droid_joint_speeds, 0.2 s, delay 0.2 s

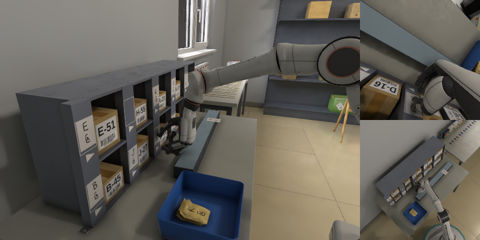R joints 10 30 80 -1 64 139, 798 -76 82, 82 19 -54, -56 5 -83, 35, tips 22 36 175, 34 93 178, 9 93 178, -14 57 93, -30 55 84. Torso joints 328. Base. Camera 326 580 485, 48 -80 -36, -85 -52 1

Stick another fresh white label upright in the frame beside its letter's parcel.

[0.00, 0.00, 0.00, 0.00, 0.00, 0.00, 0.63, 0.000, 0.011, -0.002, 0.000, 0.000, 0.000, 0.000, 0.000, 0.000, 0.000, 0.000, 0.000, 0.000, 0.000, 0.000, 0.000, 0.000, 0.000, 0.00]
